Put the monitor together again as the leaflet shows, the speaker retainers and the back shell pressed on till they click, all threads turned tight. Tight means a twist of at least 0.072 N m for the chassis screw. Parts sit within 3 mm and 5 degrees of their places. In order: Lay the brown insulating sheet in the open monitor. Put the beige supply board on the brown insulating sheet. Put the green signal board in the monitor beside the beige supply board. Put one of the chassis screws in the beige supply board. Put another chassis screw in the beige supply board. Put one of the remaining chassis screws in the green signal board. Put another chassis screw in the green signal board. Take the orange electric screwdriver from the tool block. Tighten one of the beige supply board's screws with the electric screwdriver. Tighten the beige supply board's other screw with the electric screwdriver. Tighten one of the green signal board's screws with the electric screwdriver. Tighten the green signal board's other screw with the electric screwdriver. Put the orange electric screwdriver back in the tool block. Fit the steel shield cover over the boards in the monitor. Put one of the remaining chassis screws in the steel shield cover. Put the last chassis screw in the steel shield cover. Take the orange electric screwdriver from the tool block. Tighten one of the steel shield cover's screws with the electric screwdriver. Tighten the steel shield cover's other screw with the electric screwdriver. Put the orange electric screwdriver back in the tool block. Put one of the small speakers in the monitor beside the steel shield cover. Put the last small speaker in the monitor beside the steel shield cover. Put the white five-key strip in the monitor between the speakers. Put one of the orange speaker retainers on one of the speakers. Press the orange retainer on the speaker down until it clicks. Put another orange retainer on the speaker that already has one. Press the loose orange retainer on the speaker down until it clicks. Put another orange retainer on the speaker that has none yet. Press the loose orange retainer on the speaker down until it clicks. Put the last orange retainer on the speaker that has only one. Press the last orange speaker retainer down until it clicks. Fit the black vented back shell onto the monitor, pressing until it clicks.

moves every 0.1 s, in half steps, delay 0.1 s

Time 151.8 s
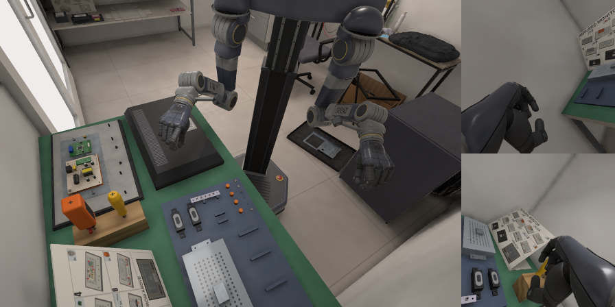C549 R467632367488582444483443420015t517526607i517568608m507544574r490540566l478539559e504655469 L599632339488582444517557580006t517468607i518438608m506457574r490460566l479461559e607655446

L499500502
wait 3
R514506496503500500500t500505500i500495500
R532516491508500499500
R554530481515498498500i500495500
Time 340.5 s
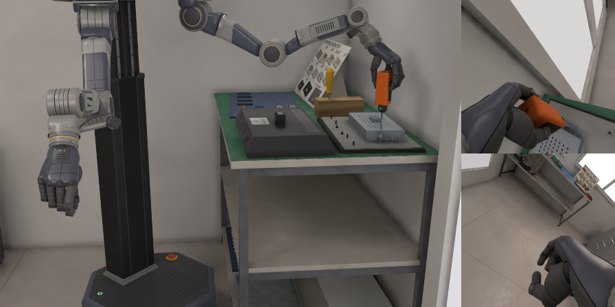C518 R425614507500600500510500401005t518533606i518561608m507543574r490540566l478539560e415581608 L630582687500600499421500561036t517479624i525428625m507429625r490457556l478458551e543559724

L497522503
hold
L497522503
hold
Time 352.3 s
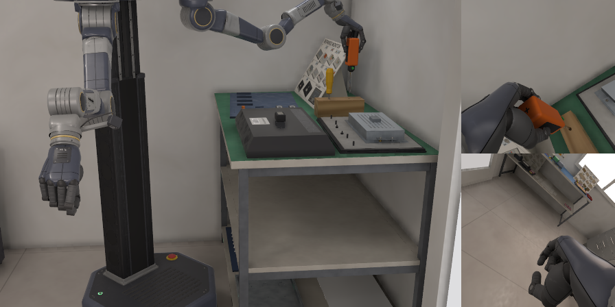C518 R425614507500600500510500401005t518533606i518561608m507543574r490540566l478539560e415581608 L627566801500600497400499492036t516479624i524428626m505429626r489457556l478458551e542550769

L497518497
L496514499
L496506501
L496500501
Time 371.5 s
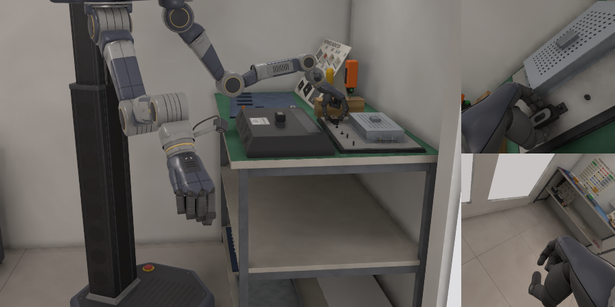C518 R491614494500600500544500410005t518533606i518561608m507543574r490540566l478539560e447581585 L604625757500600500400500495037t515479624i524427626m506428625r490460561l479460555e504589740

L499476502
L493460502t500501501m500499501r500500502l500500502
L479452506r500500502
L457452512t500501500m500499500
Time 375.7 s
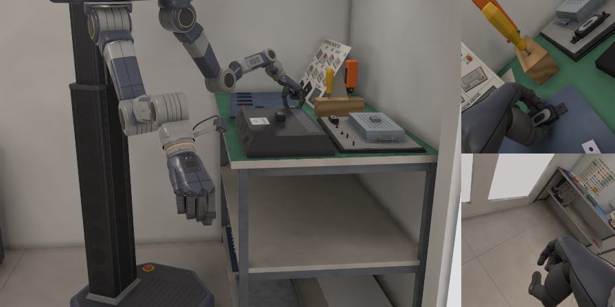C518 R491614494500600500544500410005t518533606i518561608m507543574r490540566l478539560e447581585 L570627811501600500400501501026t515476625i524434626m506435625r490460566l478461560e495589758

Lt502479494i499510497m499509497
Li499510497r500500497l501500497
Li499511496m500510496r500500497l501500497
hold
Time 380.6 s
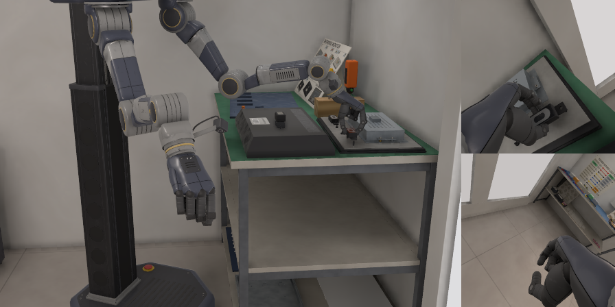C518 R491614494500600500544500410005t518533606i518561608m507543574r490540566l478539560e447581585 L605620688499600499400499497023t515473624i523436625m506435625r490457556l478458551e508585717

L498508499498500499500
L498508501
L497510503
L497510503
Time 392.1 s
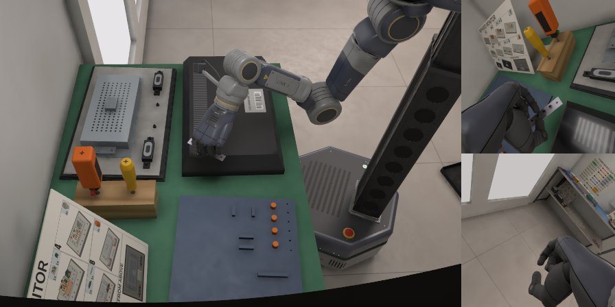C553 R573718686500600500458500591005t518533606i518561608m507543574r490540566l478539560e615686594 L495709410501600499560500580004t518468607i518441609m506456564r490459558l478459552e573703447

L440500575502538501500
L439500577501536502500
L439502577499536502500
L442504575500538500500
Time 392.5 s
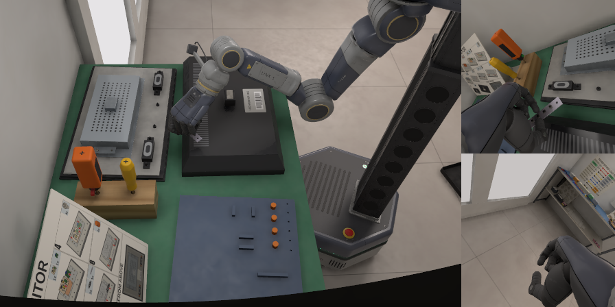C553 R573718686500600500458500591005t518533606i518561608m507543574r490540566l478539560e615686594 L481709427500600500580500560004t518468607i518441609m506456564r490459558l478459552e568701448

L445512570502538501500
L447524564501536502500
L452536561501536502500
L455546558501536502500
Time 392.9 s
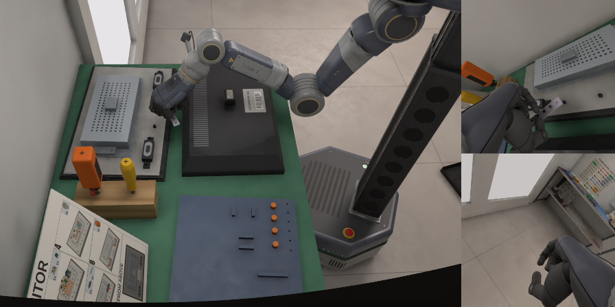C553 R573718686500600500458500591005t518533606i518561608m507543574r490540566l478539560e615686594 L469713443501600500593499536004t518468607i518441609m506456564r490459558l478459552e562698449

L459554551499536502500
L465560544499534502500
L474554532502526501500
L484540520502518501500
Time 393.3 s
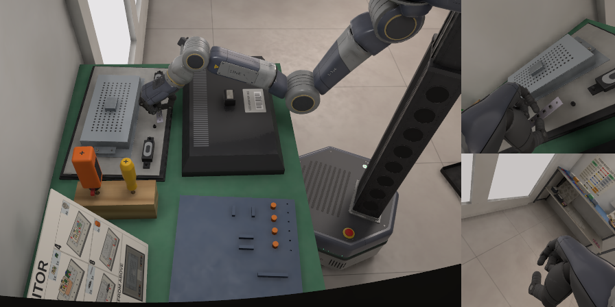C553 R573718686500600500458500591005t518533606i518561608m507543574r490540566l478539560e615686593 L459724455500600499600500509004t518468607i518441609m506456564r490459558l478459552e559696450

L492520508501510502500
Lt499497498i501506496r500499500
hold
hold
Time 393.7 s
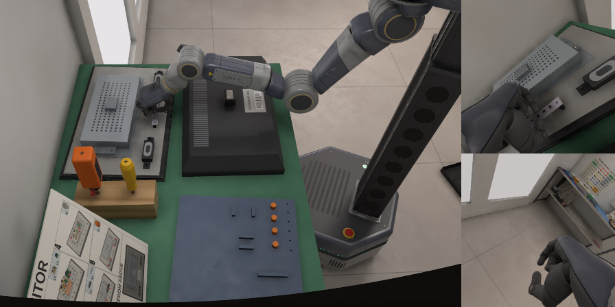C553 R573718686500600500458500591005t518533606i518561608m507543574r490540566l478539560e615686593 L457730458500600500600500500004t518468607i518441609m506456564r490458558l478459552e559696450

hold
L501500498
L502502499500502500500
L502500499500504500500
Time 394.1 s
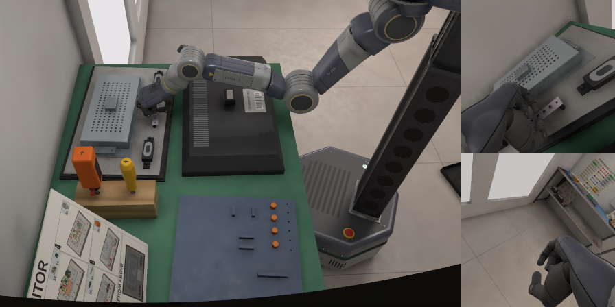C553 R573718686500600500458500591005t518533606i518561608m507543574r490540566l478539560e615686593 L457730458500600500600500501004t518468607i518441609m506456564r490458558l478459552e559696450

L502500499500504500500
L501500498500504500500
L501502498500504500500
L502500499500504500500
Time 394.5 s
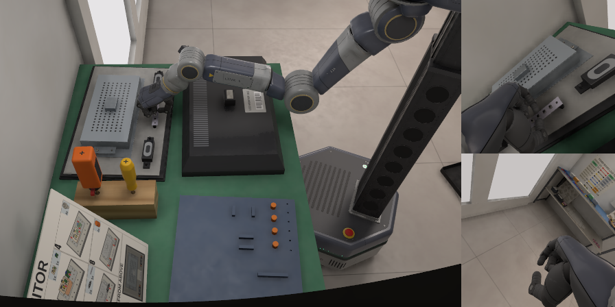C553 R573718686500600500458500591005t518533606i518561608m507543574r490540566l478539560e615686593 L457730458500600500600500497004t518468607i518441609m506456564r490458558l478459552e559696449

L502500499500504500500
L502502499499504502500
L502502501499504502500
L502500501500504500500
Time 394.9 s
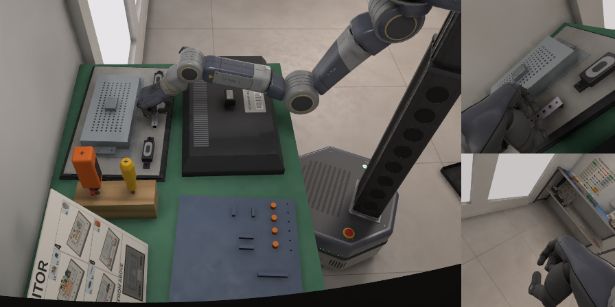C553 R573718686500600500458500591005t518533606i518561608m507543574r490540566l478539560e615686593 L457731458500600500600500494004t518468607i518441609m506456564r490458558l478459552e559696449

L502500499500504500500
L501502498500504500500
L501504498
L498506499502502501500
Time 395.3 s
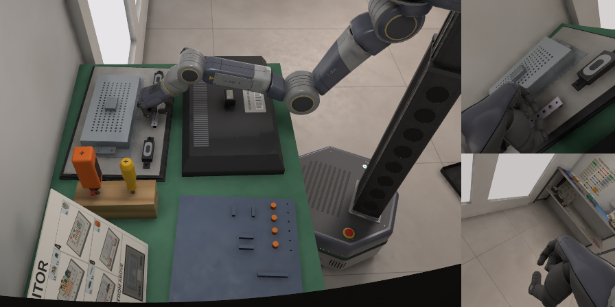C553 R573718686500600500458500591005t518533606i518561608m507543574r490540566l478539560e615686593 L457731458500600499600500491004t518468607i518441609m506456564r490458558l478459552e559696449

L498508499
L499508498
L501510498
hold
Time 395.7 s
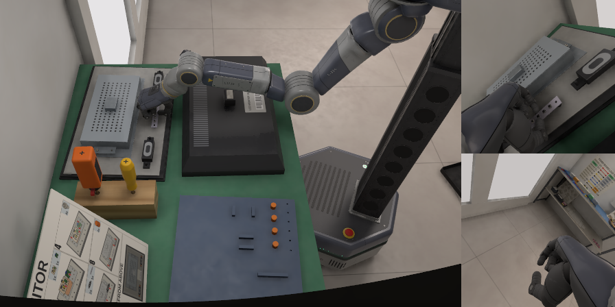C553 R573718686500600500458500591005t518533606i518561608m507543574r490540566l478539560e615686593 L457733458499600500600501490004t518468607i518441608m506456564r490458558l478459552e559696449

L501506498
hold
hold
L501500498
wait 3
Lt499497498i501504498
Lt499499499i500501499
Lt500501500i500499500
Lt500503500i500498500
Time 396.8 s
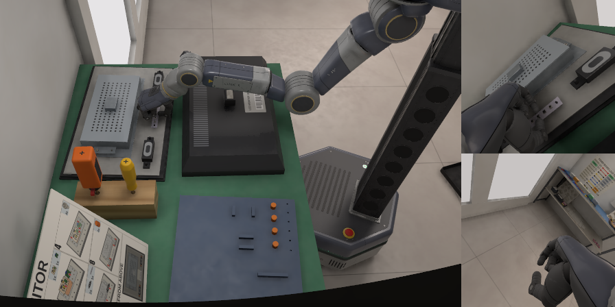C553 R573718686500600500458500591005t518533606i518561608m507543574r490540566l478539560e615686594 L457733458499600500600501491004t518468607i518441608m506456564r490458558l478459552e559696449

Lt500505501i499496500
Lt500505501i499495500
Lt500504500i499493500m500501504r500502503l500501503
Lm500500506r500503504
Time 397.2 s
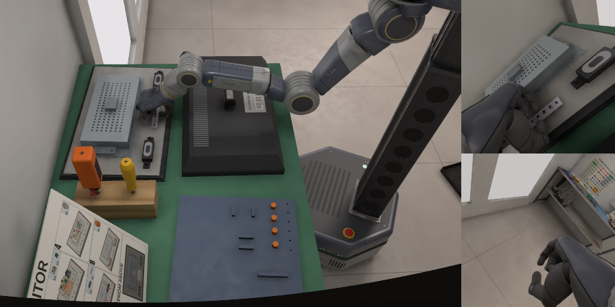C553 R573718686500600500458500591005t518533606i518561608m507543574r490540566l478539560e615686594 L456734458499600500600501491011t518473608i518438608m506456564r490458558l478459552e559696449

Lt500500499m500500506r500501506
Lm500500506r500500505l501502503
L502496499l501502503
L502486499r500500502
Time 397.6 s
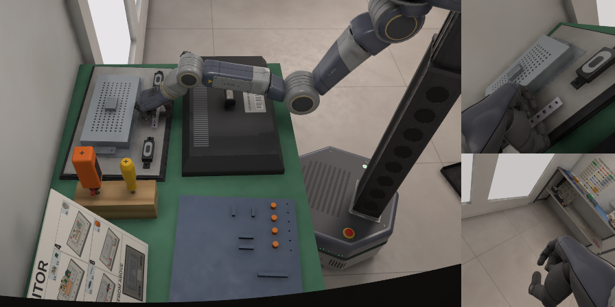C553 R573718686500600500458500591005t518533606i518561608m507543574r490540566l478539560e615686593 L456734458499600500600501491015t518474607i517433608m506456571r490460563l478461555e559696449

L502474499m500500501l500500502
L501458498r500500501
L501446498l500499501
L502450499l500499501
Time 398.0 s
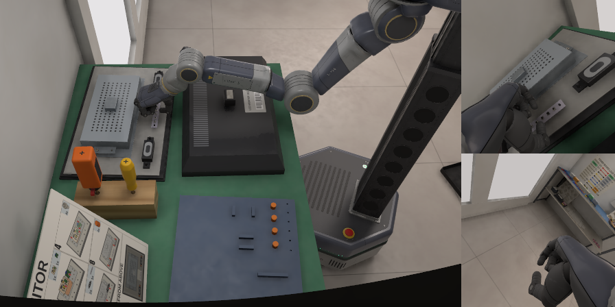C553 R573718686500600500458500591005t518533606i518561608m507543574r490540566l478539560e615686593 L457728458499600500600501491014t518474607i517432608m506457574r490460566l479462558e558695449

L502462499
L501480498
L501494498
hold
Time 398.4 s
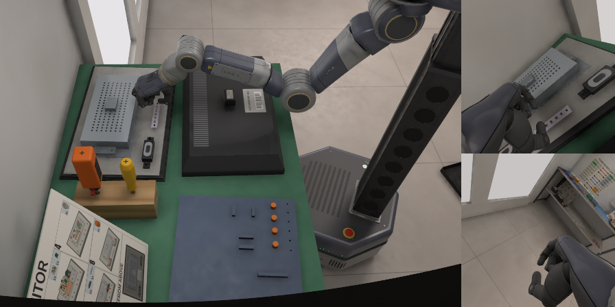C553 R573718686500600500458500591005t518533606i518561608m507543574r490540566l478539560e615686593 L457720458499600500600501491014t518474607i517432608m506457574r490460566l479461559e556694449

hold
Lt500501501i500499502
Lt500506508i498491510
Lt500519517i498477517
Lt499530516i498470514
Lt498530508i500476505
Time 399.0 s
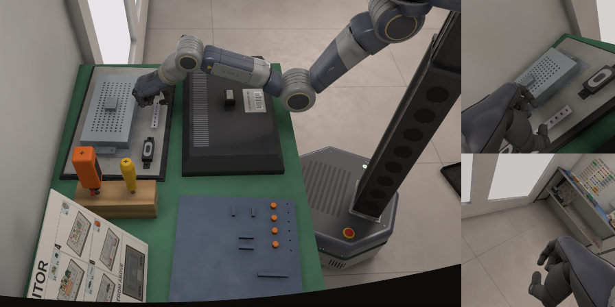C553 R573718686500600500458500591005t518533606i518561608m507543574r490540566l478539560e615686593 L457720458499600500600501491026t518481615i515422619m506456574r490460566l479461559e556694449

Lt498520500i501487499
Lt498510498i501494498
hold
hold
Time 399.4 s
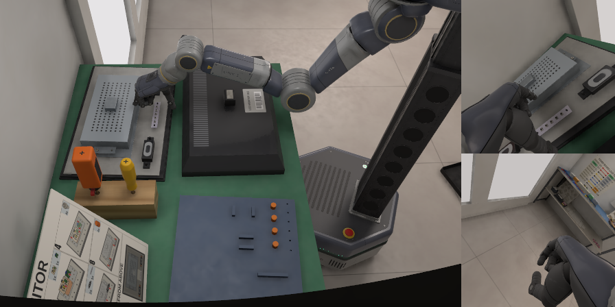C553 R573718686500600500458500591005t518533606i518561608m507543574r490540566l478539560e615686593 L457720458499600500600501491069t515512623i515399625m506456574r490460566l479461559e556694449

hold
L512492487500496500500t500498501i499502501
L524484473500488500500t500490502i499510501
L538476452500480500500t500488501i500512500
L551470435500474500500t500486501i500511500
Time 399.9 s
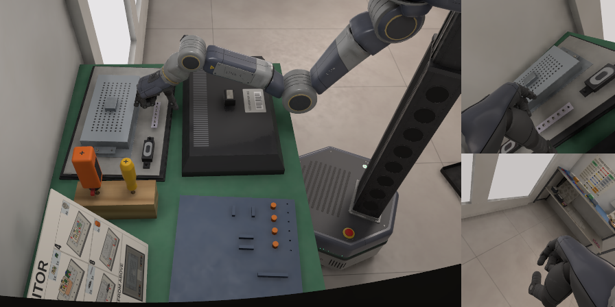C553 R573718686500600500458500591005t518533606i518561608m507543574r490540566l478539560e615686593 L459719456499600500600501495066t515510624i515401626m506456574r490460566l479461559e558695449

L563472422500470500500t500492499i500509499
L567476417501468498500t500493499i500512500
L569482415501468498500t500490500i500512500
L569488415501468498500t500488500i500512500
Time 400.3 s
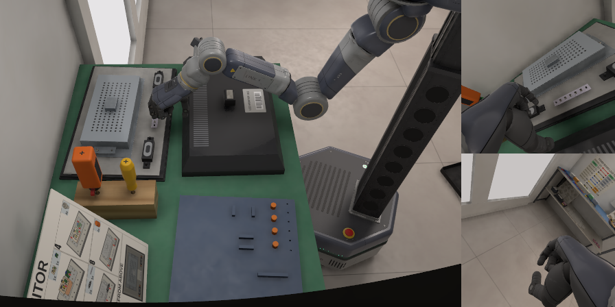C553 R573718686500600500458500591005t518533606i518561608m507543574r490540566l478539560e615686593 L471713440499600500599501516045t515496624i515416625m506456574r490460566l479461559e565699447

L570496411501468498500t500489500i500512500
L570498411500468500500t500491500i500505500
L570500413500468500500t500491500i500505500
L570500413501468498500t500490500i500504500
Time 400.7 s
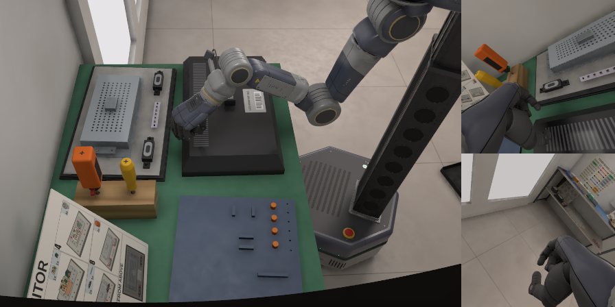C553 R573718686500600500458500591005t518533606i518561608m507543574r490540566l478539560e615686594 L486711422499600500592501539025t515483625i515430626m506456574r490460566l479461559e574703445

L569500415501468498500t500499499i500505499
L569500415499468498500t501495499i501509498m500500498r500500497l500500498
L570500413498468499500t500499500i500501500m500500501r499500500l501500500
L570500413500468500500t500494500i500503500m500500499r500500499l501500500
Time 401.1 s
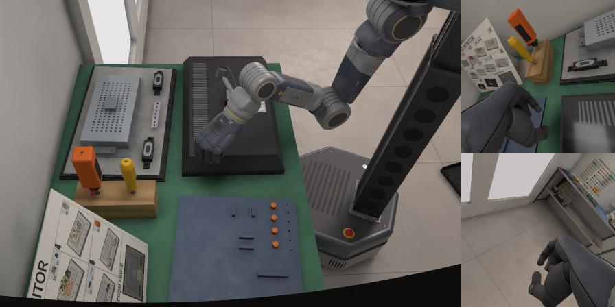C553 R573718686500600500458500591005t518533606i518561608m507543574r490540566l478539560e615686594 L501711403500600500580500560016t515477624i515435625m506457573r490460565l479461559e580705444

L570500413500468500500t500494499i500503499m500500497r500499498l500499498
L569502415501468498500t500499500i500499500m500500501r500500501l500500501
L569502415501468498500i500496501
L570504413500468500500m500500502l500500502
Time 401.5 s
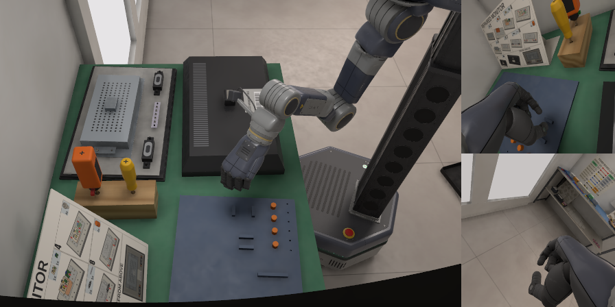C553 R573718686500600500458500591005t518533606i518561608m507543574r490540566l478539560e615685594 L516712385500600500563500578008t515470624i516439624m507457571r490459564l479460558e582706443

L570508413498468499500m500500501
L567514415498468499500
L564520420500468500500
L557524431500472500500
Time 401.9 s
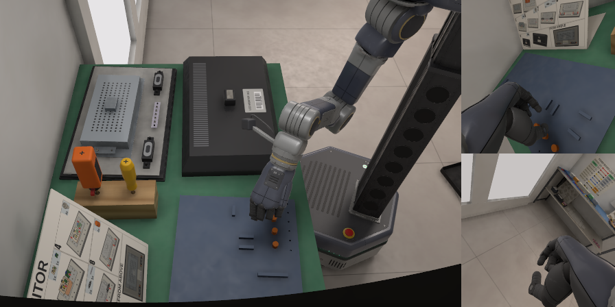C553 R573718686500600500458500591005t518533606i518561608m507543574r490540566l478539560e615685594 L531713366500600500542500591012t515473624i516434626m507457574r490460566l479461560e581705441

L538528454498482499500
L518530478498492499500
L508520494
hold
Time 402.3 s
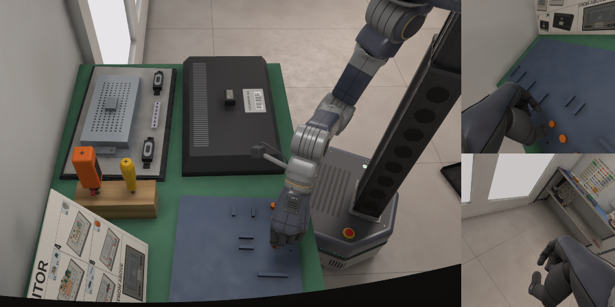C553 R573718686500600500458500591005t518533606i518561608m507543574r490540566l478539560e615685594 L539719356500600500529500596013t515473624i516434626m507457574r490460566l478461560e582705439

L500500500
hold
hold
hold
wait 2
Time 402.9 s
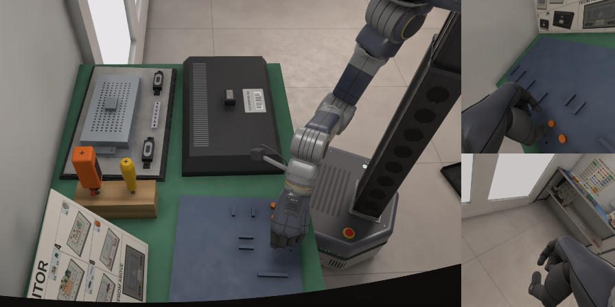C553 R573718686500600500458500591005t518533606i518561608m507543574r490540566l478539560e615685594 L539720356500600500529500596013t515473624i516434626m507457574r490460566l478461560e582705440

L502500501
hold
L502500501
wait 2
L502514501
L504530501502500501500
L504538501
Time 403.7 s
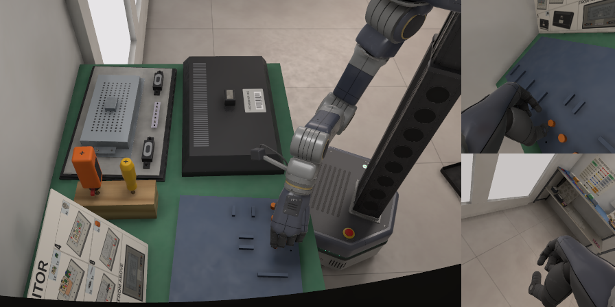C553 R573718686500600500458500591005t518533606i518561608m507543574r490540566l478539560e615685594 L539721356500600500529500596013t515473624i516434626m507457574r490460566l478461560e583706440

L504538499
L502534501
L502528501
L502516499
